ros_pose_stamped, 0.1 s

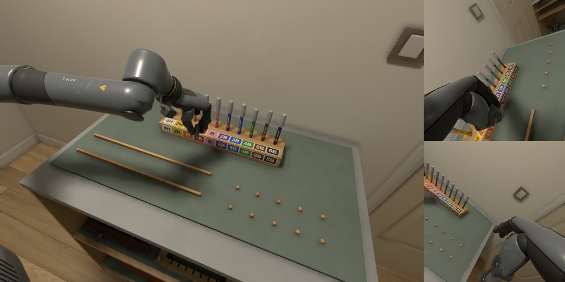R 565 -279 332, 0 1 -100, 92 38 0, 96, tips 17 -13 122, 29 106 123, 6 107 125, -18 107 121. L 541 197 165, 5 4 -100, -96 26 -4, 7, tips 16 -36 124, 25 -59 125, 6 -59 125, -13 -41 58. Base. Camera 209 -131 562, 56 46 -69, 66 -75 4
right_pose: {position: {x: 0.5648, y: -0.2792, z: 0.3324}, orientation: {x: -0.556, y: -0.831, z: -0.003, w: 0.001}}
right_gripper: {position: 0.0960}
right_thumb: {thumb_x: 0.0168, thumb_y: -0.0127, thumb_z: 0.1219}
right_index: {index_x: 0.0291, index_y: 0.1060, index_z: 0.1235}
right_middle: {middle_x: 0.0056, middle_y: 0.1070, middle_z: 0.1246}
right_ring: {ring_x: -0.0180, ring_y: 0.1068, ring_z: 0.1211}
left_pose: {position: {x: 0.5413, y: 0.1973, z: 0.1654}, orientation: {x: -0.607, y: 0.794, z: -0.001, w: 0.031}}
left_gripper: {position: 0.0070}
left_thumb: {thumb_x: 0.0163, thumb_y: -0.0357, thumb_z: 0.1237}
left_index: {index_x: 0.0246, index_y: -0.0592, index_z: 0.1250}
left_middle: {middle_x: 0.0056, middle_y: -0.0593, middle_z: 0.1249}
left_ring: {ring_x: -0.0134, ring_y: -0.0415, ring_z: 0.0584}
base: {forward: 0.0000, left: 0.0000, turn_left: 0.000}

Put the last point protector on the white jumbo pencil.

right_pose: {position: {x: 0.5649, y: -0.2790, z: 0.3325}, orientation: {x: -0.556, y: -0.831, z: -0.003, w: 0.001}}
left_pose: {position: {x: 0.5587, y: 0.2573, z: 0.1826}, orientation: {x: -0.608, y: 0.794, z: -0.001, w: 0.031}}
left_gripper: {position: 0.0000}
left_thumb: {thumb_x: 0.0171, thumb_y: -0.0432, thumb_z: 0.1215}
left_index: {index_x: 0.0246, index_y: -0.0555, index_z: 0.1240}
left_middle: {middle_x: 0.0056, middle_y: -0.0564, middle_z: 0.1237}
left_ring: {ring_x: -0.0133, ring_y: -0.0415, ring_z: 0.0584}
